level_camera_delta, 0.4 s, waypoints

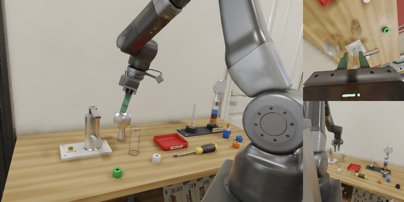R -79 242 762, -25 97 0, -1 0 -100, 30. Base. Camera 415, 2 26 96, 100 -8 0

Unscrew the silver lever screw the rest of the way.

R388466484498519471500 B500500500
